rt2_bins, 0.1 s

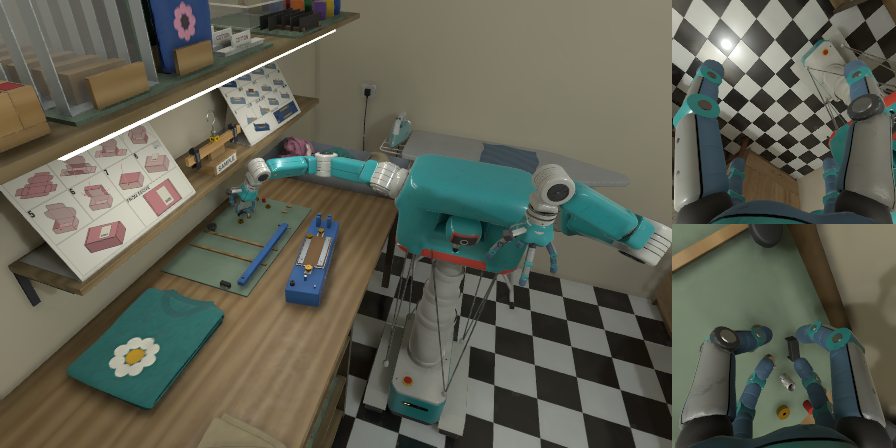R 95 -840 903, -2 -49 -87, -97 -21 14, 34, tips 0 -24 123, 24 0 123, 0 24 123, -24 0 123. L 398 131 1165, 1 0 -100, 0 -100 0, 126, tips 0 73 123, 73 0 123, 0 -73 123, -73 0 123. Base. Camera 1229 -87 1773, -78 -24 -58, -32 95 4

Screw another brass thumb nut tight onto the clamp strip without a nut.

0 129 128 126 130 128 128 186 128 128 128 128 128 128 128 128 128 128 128 128 128 128 128 128 128 128 0 128 128 128 128 128 128 128 128 128 128 128 128 128 128 128
